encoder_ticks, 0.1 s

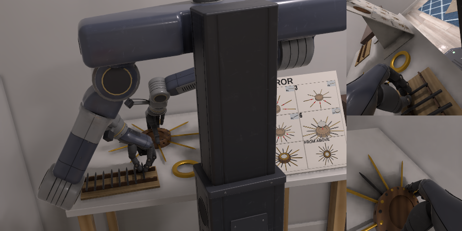R joints -1 69 -99 68 37 -66 85, 536 81 831, -3 1 -100, 100 3 -3, 96, tips 15 -19 120, 21 111 122, 4 110 124, -13 105 122, -28 101 104. L joints 90 33 -101 109 69 -88 -72, 312 155 835, 1 -1 -100, 7 100 0, 2, tips 15 -35 125, 24 -51 125, 6 -53 123, -10 -40 66, -21 -39 59. Torso joints 603. Base. Camera -773 248 1479, 90 -17 -40, -22 -97 -9
2032,2833,920,2816,2464,1299,3013,96,15,-19,120,21,111,122,4,110,124,-13,105,122,-28,101,104,3070,2425,897,3287,2828,1043,1230,2,15,-35,125,24,-51,125,6,-53,123,-10,-40,66,-21,-39,59,603,0,0,2048

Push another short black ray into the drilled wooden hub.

2029,2830,919,2811,2468,1301,3008,96,14,-4,123,20,95,127,4,105,124,-12,103,122,-28,101,105,3069,2425,896,3279,2824,1043,1228,1,15,-36,124,23,-51,125,6,-52,125,-10,-40,66,-21,-39,59,602,0,0,2048
